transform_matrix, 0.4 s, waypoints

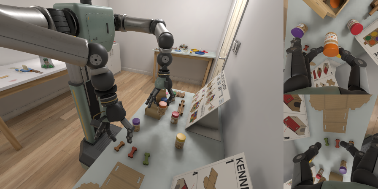R 523 -396 171, 32 -12 -94, -95 -10 -31, 52, tips 0 -36 145, 23 103 129, 0 34 146, -23 103 129. L 591 -94 170, 13 -20 -97, 84 54 0, 38, tips 0 29 145, 23 -84 143, 0 -26 146, -23 -78 145. Base. Camera 732 -660 566, -37 78 -51, 90 44 2
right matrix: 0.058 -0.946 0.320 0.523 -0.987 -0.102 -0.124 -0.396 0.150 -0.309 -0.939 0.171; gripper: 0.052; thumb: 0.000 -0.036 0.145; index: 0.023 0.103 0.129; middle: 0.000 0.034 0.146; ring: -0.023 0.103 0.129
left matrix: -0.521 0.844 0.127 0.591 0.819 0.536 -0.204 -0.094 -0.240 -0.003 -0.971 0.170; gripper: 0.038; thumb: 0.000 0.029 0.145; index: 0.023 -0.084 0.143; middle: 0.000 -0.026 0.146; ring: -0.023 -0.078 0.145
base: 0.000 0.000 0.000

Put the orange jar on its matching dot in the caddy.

right matrix: 0.057 -0.946 0.320 0.523 -0.987 -0.102 -0.124 -0.396 0.150 -0.309 -0.939 0.171; index: 0.023 0.102 0.129; ring: -0.023 0.102 0.129
left matrix: 0.001 1.000 -0.015 0.574 0.969 -0.005 -0.245 -0.009 -0.245 -0.015 -0.969 0.188; gripper: 0.023; thumb: 0.000 0.022 0.143; index: 0.023 -0.085 0.143; middle: 0.000 -0.015 0.143; ring: -0.023 -0.079 0.145
